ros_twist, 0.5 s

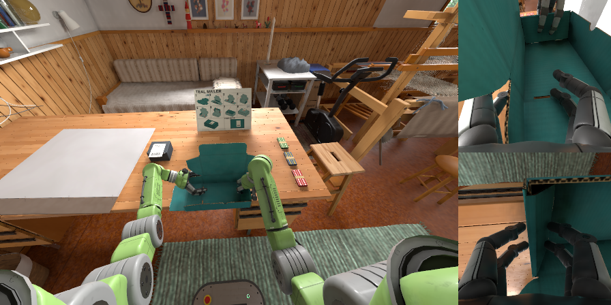R 522 -125 897, 24 8 -97, 0 100 9, 33, tips 18 -21 145, 18 28 146, -18 24 146, -18 -19 145. L 571 93 889, -2 -90 -44, -99 8 -11, 59, tips 18 37 147, 18 -37 146, -18 -37 147, -18 37 147. Base. Head -4 45. Camera 109 -5 1576, 71 -5 -71, -7 -100 0

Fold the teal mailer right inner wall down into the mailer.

right_twist: {linear: {x: -0.001, y: -0.006, z: 0.000}, angular: {x: 0.00, y: -0.07, z: 0.01}}
right_gripper: {position: 0.006}
right_thumb: {thumb_x: 0.000, thumb_y: 0.015, thumb_z: -0.003}
right_index: {index_x: 0.000, index_y: -0.017, index_z: -0.003}
right_middle: {middle_x: 0.000, middle_y: -0.016, middle_z: -0.004}
right_ring: {ring_x: 0.000, ring_y: 0.014, ring_z: -0.004}
left_twist: {linear: {x: 0.000, y: 0.000, z: 0.000}, angular: {x: 0.00, y: 0.00, z: 0.00}}
left_gripper: {position: 0.055}
left_thumb: {thumb_x: 0.000, thumb_y: 0.000, thumb_z: 0.000}
left_index: {index_x: 0.000, index_y: 0.000, index_z: 0.000}
left_middle: {middle_x: 0.000, middle_y: 0.000, middle_z: 0.000}
left_ring: {ring_x: 0.000, ring_y: 0.000, ring_z: 0.000}
cmd_vel: {linear: {x: 0.000, y: 0.000}, angular: {z: 0.000}}
head: {pan: 0.00, tilt: 0.00}
